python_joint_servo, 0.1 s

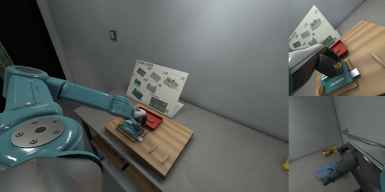R joints -3 26 29 140 61 -70 51, 425 -269 226, 36 77 -53, 92 -38 6, 96, tips 15 -12 123, 21 106 124, 4 106 125. L joints 86 102 -107 133 -147 52 -104, 361 444 86, 0 0 -100, -93 -36 0, 20, tips 15 -29 124, 24 -64 125, 7 -65 125. Torso joints 295. Base. Head 55 34. Camera 124 72 569, 48 68 -55, 82 -58 0
right.servo_j([-0.049, 0.450, 0.507, 2.446, 1.064, -1.224, 0.897])
right.gripper.move(0.096)
right.move_thumb(0.015, -0.012, 0.123)
right.move_index(0.021, 0.106, 0.124)
right.move_middle(0.004, 0.106, 0.125)
left.servo_j([1.505, 1.783, -1.863, 2.325, -2.570, 0.912, -1.821])
left.gripper.move(0.020)
left.move_thumb(0.015, -0.029, 0.124)
left.move_index(0.024, -0.064, 0.125)
left.move_middle(0.007, -0.065, 0.125)
torso.move(0.295)
base.move(0.000, 0.000, 0.000)
head.move(0.953, 0.588)

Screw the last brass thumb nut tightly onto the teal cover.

right.servo_j([-0.049, 0.451, 0.506, 2.445, 1.064, -1.224, 0.897])
left.servo_j([1.521, 1.657, -1.863, 2.361, -2.590, 1.267, -1.400])
left.gripper.move(0.023)
left.move_thumb(0.015, -0.028, 0.124)
left.move_index(0.024, -0.066, 0.125)
left.move_middle(0.007, -0.066, 0.125)
head.move(0.952, 0.588)
